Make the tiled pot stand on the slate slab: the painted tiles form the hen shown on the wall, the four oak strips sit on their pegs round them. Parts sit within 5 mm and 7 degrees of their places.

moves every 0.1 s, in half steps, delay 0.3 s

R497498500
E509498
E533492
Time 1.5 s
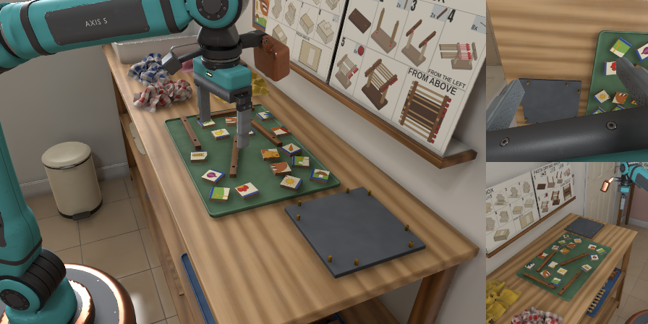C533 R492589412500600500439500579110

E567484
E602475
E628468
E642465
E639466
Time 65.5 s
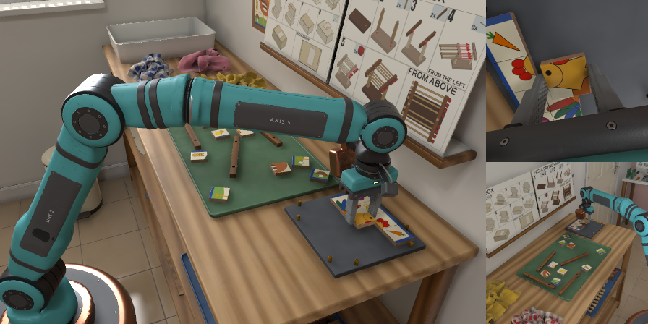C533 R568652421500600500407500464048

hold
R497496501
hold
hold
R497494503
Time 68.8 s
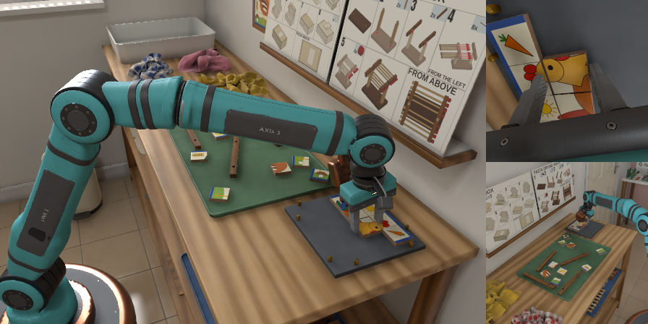C533 R572656423516599506408517464052

R494462509
R492454555496500509500
R487462604493500519540
R489486633490500526540
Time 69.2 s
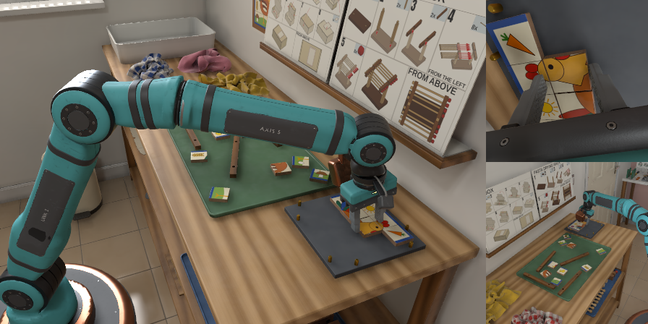C533 R572655423516599506408517464052

R488508624490500526540
R489512582492500520528
R494508543
hold
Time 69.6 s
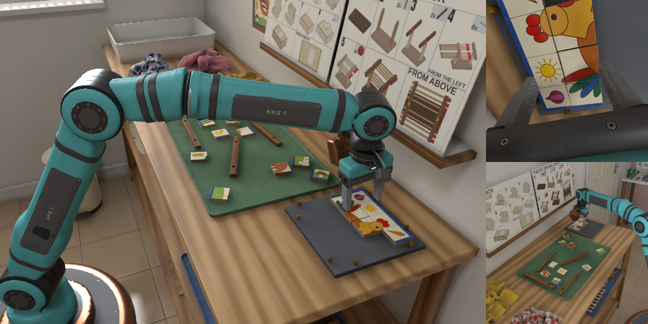C533 R571650438507600503407507464083

hold
R497498501
hold
hold
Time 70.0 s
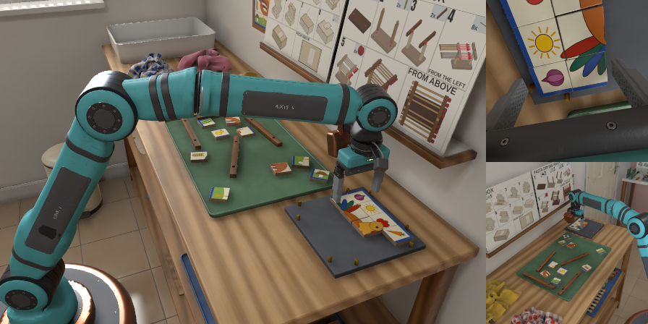C533 R570652445500600500407500464100

hold
R485476511
R466456527500502500460
R432446557501506498460
R401452584501508498460
R380470602500510500479
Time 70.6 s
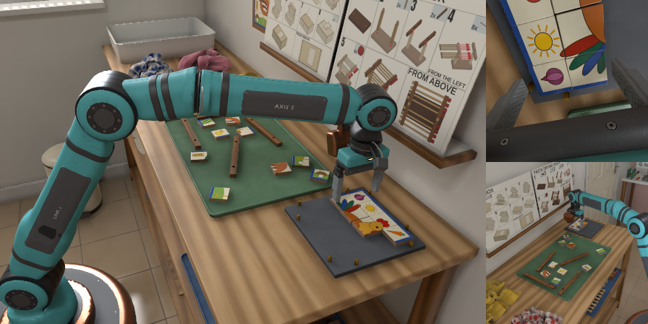C533 R569650447500600500407500464099

R373484609500510500500
R372498612500510500500
R373508609500510500500
R383520597502510501500
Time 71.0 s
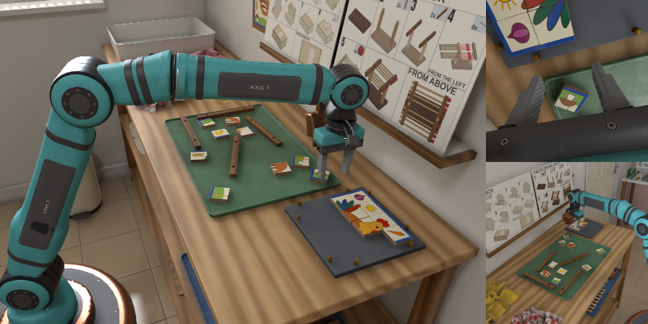C533 R555644459500600500405500468056

R402530581502508501500
R429538559502506501500
R452540541
R471528523
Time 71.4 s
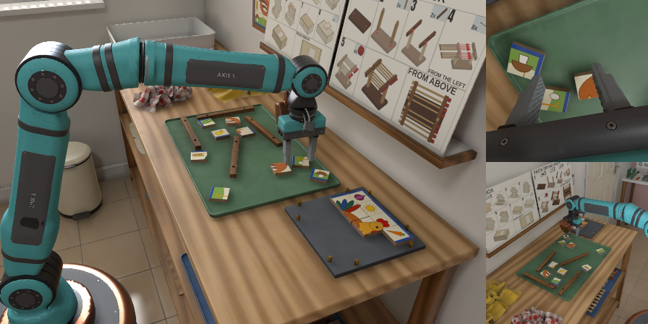C533 R536646476500600500404500473056

hold
hold
hold
hold
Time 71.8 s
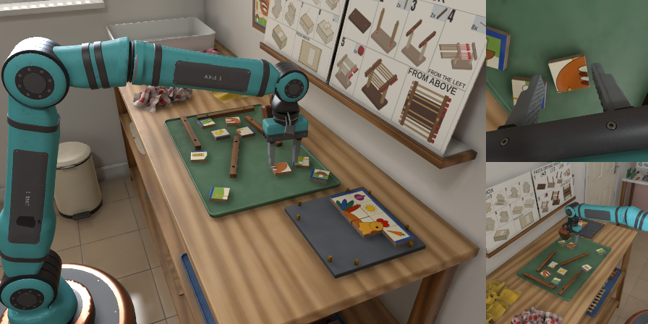C533 R528652482500600500403500475056

R498514499
R498528501
R498538501
R498534501
R498522499
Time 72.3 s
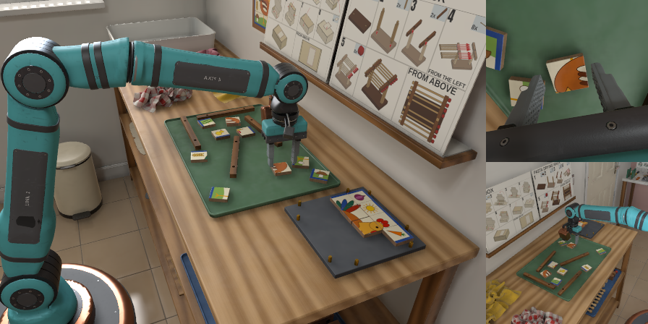C533 R528653482500600500403500475056

R498510499
hold
R498498501500500500490
hold
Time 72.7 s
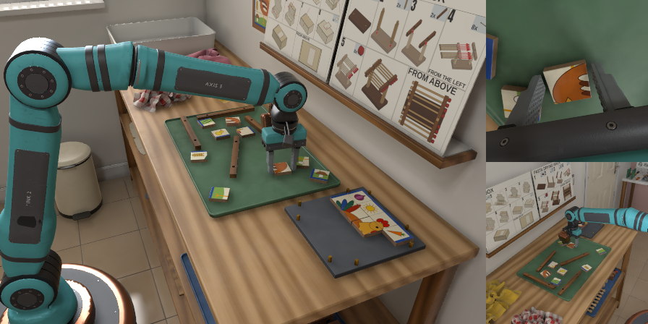C533 R528659482500600500403500475056

hold
hold
R498494499
R498472499
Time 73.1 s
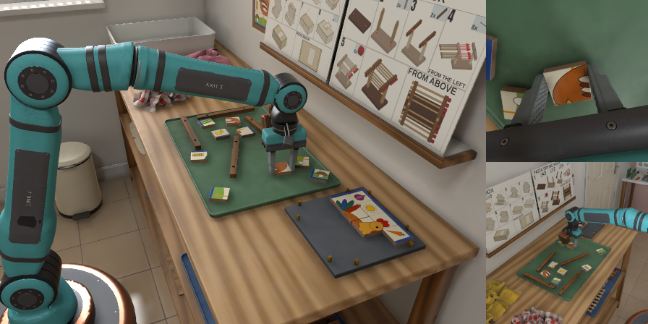C533 R528659482500600500403500475048

R499448498500502500500
R505430483500512500500
R514426462500524500500
R534434422500550500500
R551446384500574500500
R563464356500592500500
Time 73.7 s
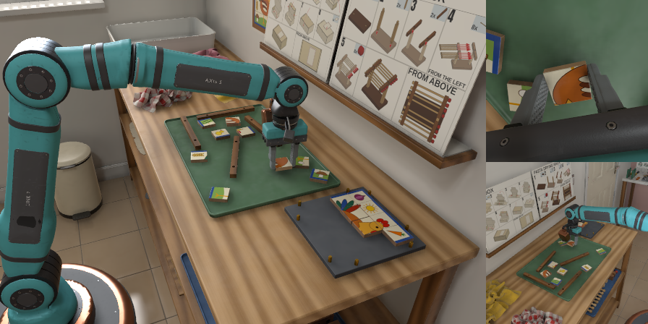C533 R528653482500600500403500476048

R568480342500600500500
R567490341498602500500
R569496340498602499500
R568504340497602499500
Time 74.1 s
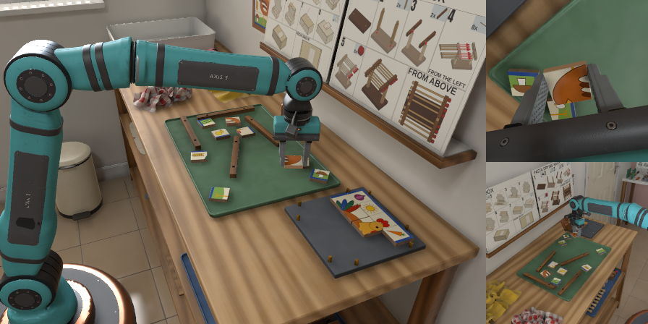C533 R535645467500600501400500510048

R567510342499600498500
R560522358499590498500
R550532381499576499500
R535538414498554499500
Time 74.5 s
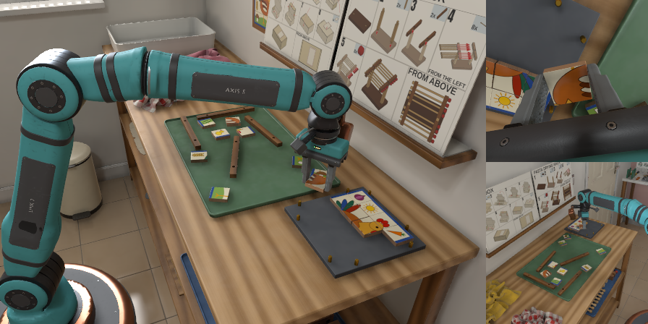C533 R546644442500600500421499561048

R525538443498536499500
R513526470498520499500
R504514486
R500504496
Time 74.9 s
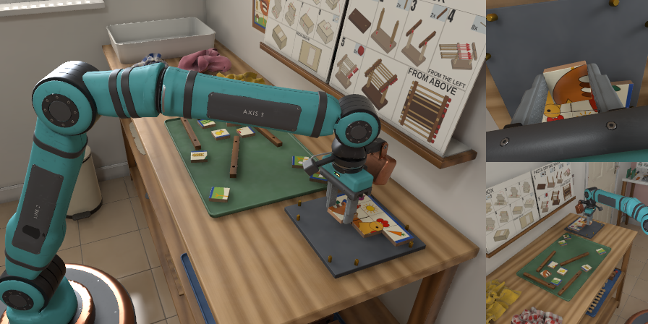C533 R556649420500600501458499591048

hold
hold
hold
hold
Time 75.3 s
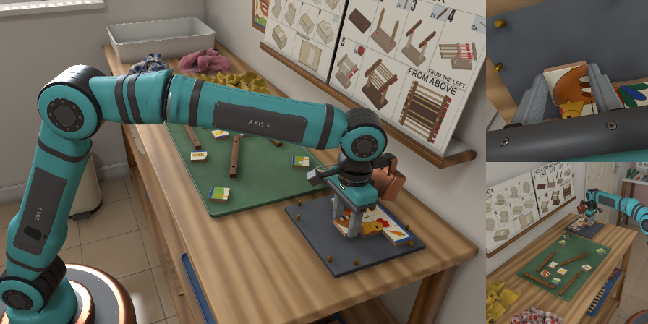C533 R557652417500600500464500593048

R497508501
R499520502
R501526503
R504522501
R502514501
hold
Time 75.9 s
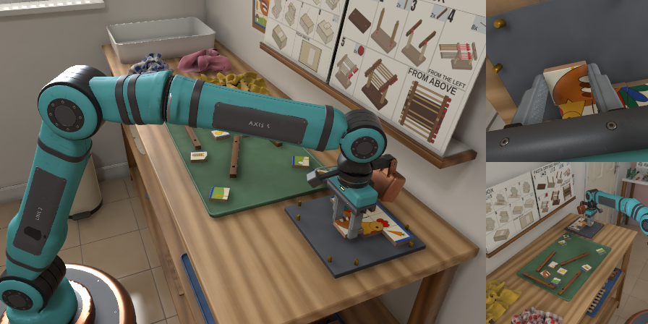C533 R557654417500600500463500593048

hold
R497498501500500500504
hold
hold
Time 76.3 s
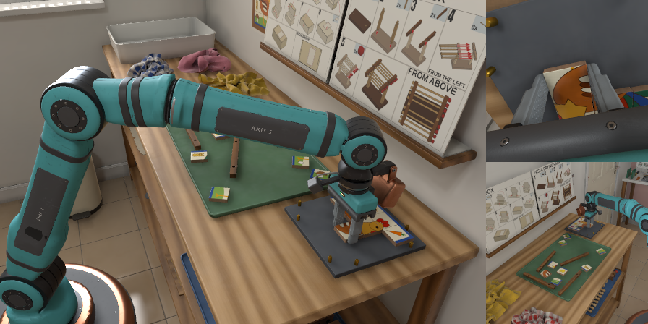C533 R558657418500600500463500593048

hold
hold
hold
R496480500
R495462502
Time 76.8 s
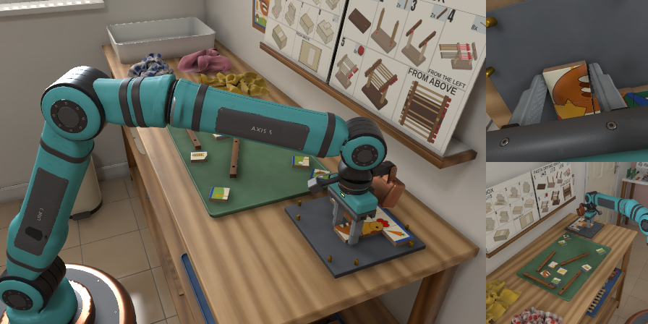C533 R558657418500600500463500593052

R489442517
R480434539500500500504
R461436583
R441444623500498500500
R429462653
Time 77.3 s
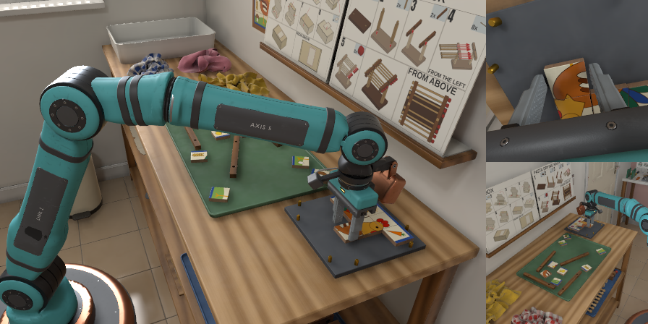C533 R557652419500600500463500593053

R423478663
R423492665
R422496667
R422496667
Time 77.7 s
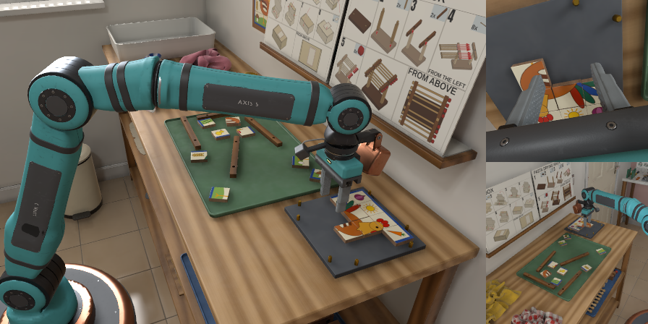C533 R551645434500600500463500593056

R420498666502498501500
R420498666
R422498667
R420496668
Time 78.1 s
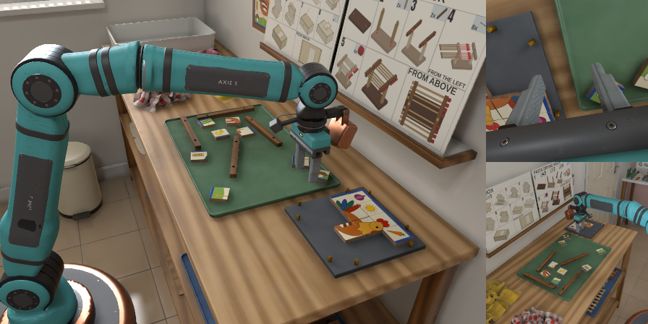C533 R539644460500600499463501593056

R421496669
R421498669502498501500
R422500667
R422504667
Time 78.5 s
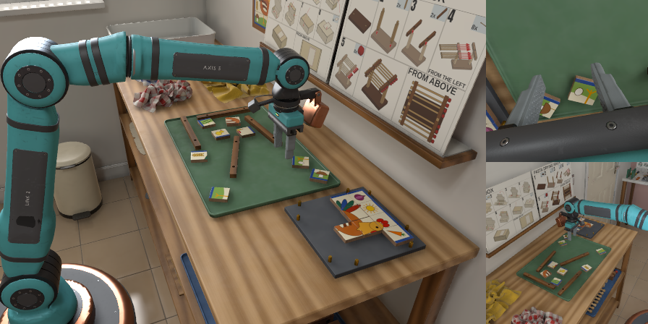C533 R527644487500600499462501592056

R422510665
R430520649
R440530625
R457538590
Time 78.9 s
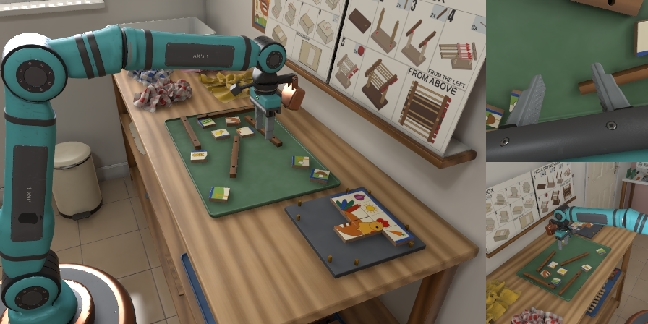C533 R515644513500600499461500592056

R472540560
R484530532
hold
R497504503501498498500
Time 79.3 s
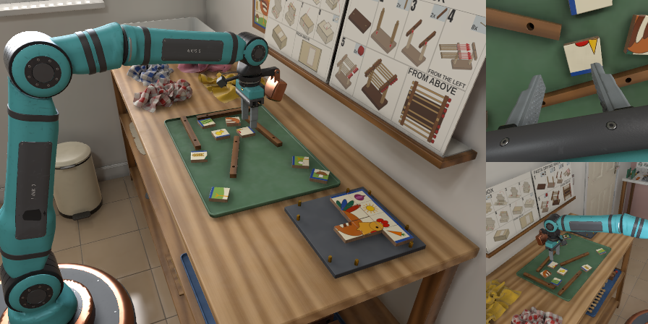C533 R505648534500600499461500592056

hold
hold
R498498499500500500500
hold
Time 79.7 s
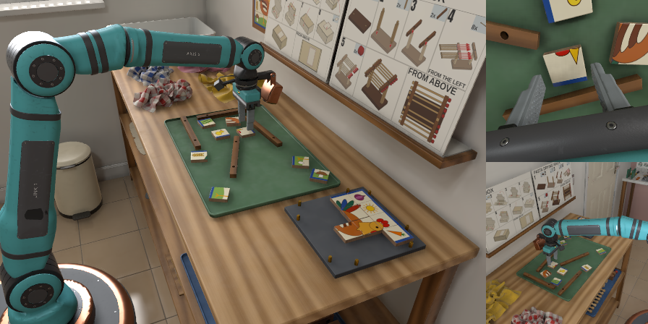C533 R503652538500600500461500592056

R498500499
R498514499
R499528497
R499536497
R501532498
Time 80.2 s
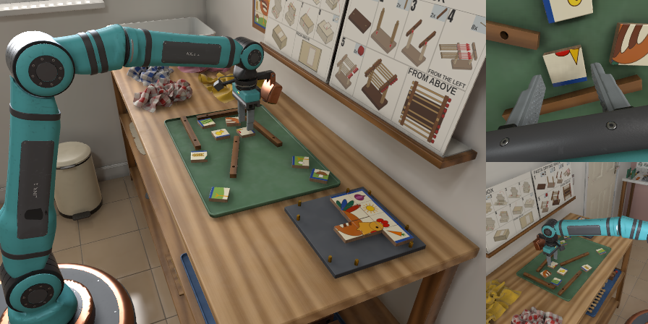C533 R503653538500600500460500592056

R498522499
hold
hold
R498498499500500500490
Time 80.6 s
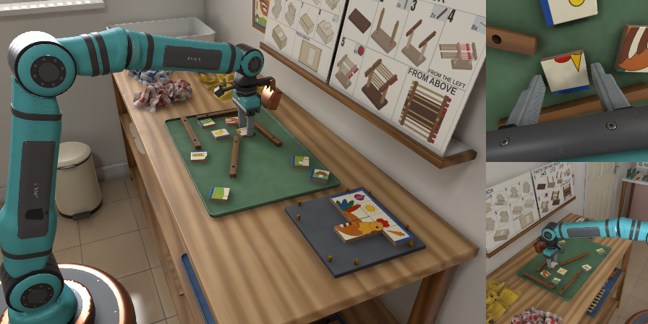C533 R503658538500600500460500592056

hold
hold
hold
R498494499
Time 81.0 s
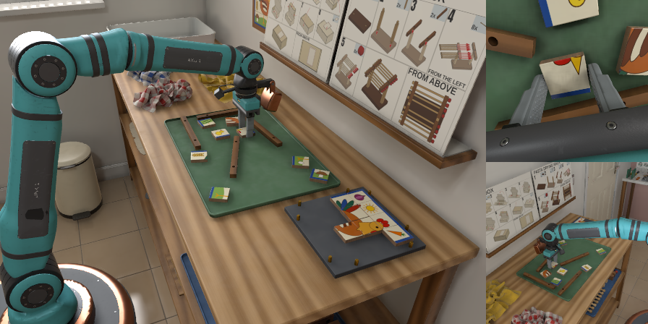C533 R503659538500600500460500592047

R498472499
R500448496
R507430483500506500500
R519428460500514500500
R543436420500528500500
R563448383500542500500
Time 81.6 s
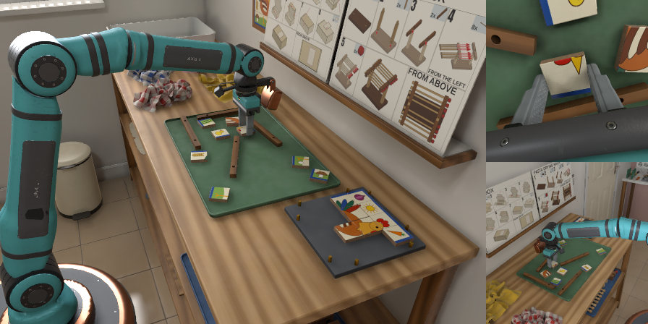C533 R503656538500600500460500592048

R577464353500552500500
R582480343500556500500
R584492338500556500500
R585496338500556500500
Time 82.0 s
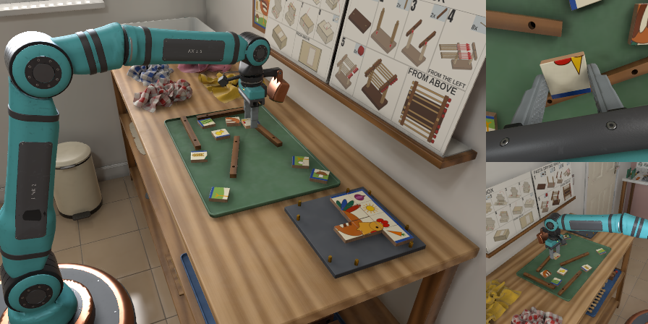C533 R508646529500600500472500596048

R584498337498558498500
R585498338498558498500
R585498339498558498500
R585498338498558500500
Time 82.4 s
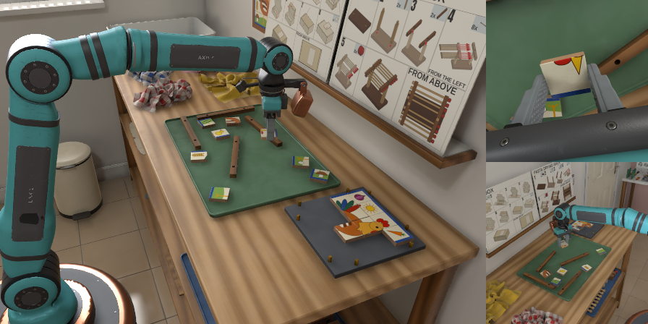C533 R522644504499600501502499600048

R583498337498558501500
R583498337498558501500
R586498339499556498500
R586498340499558498500
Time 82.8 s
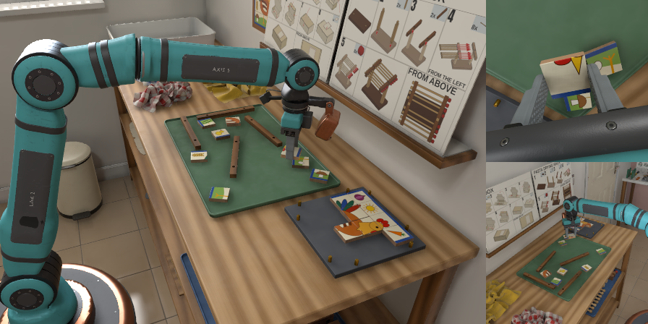C533 R535644479500600501533499594048

R586498339499558498500
R584500337497558500500
R583504338497558500500
R583510342497556500500
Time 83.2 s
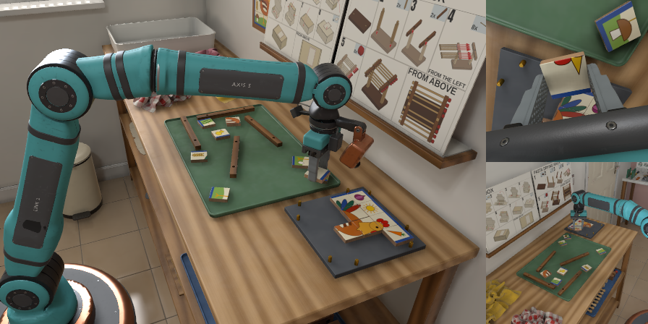C533 R549644453500600501561499579048

R574522360498550499500
R561532382498542499500
R543538414498530499500
R529538443498520499500
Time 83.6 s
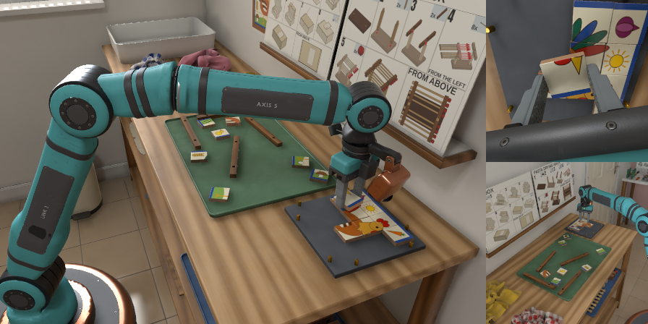C533 R564645425500600500585500553048

R516528470
hold
R500502496500502500500
hold
